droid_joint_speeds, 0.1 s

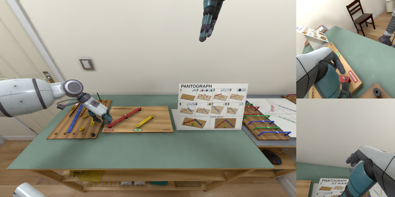R joints 137 29 -74 101 77 -104 74, 688 -13 528, 0 0 -100, 99 -11 0, 119, tips 21 -14 152, 30 130 154, 6 130 155. L joints 125 94 -115 118 119 -60 -69, 468 421 69, -1 -2 -100, -16 99 -2, 15, tips 24 -33 134, 26 -82 136, 9 -54 93. Torso joints 455. Base. Camera 209 31 573, 73 27 -63, 35 -94 0

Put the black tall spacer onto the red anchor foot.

[0.00, 0.00, 0.00, 0.00, 0.00, 0.00, 0.01, 0.00, 0.000, 0.000, 0.000, 0.000, 0.000, 0.000, 0.000, 0.000, 0.000, -0.22, 0.80, 0.07, 0.36, -0.45, 0.53, 0.63, 0.88, 0.000, 0.000, 0.000, 0.000, 0.000, 0.000, 0.000, 0.000, 0.000, 0.000, 0.000, 0.000, 0.00]
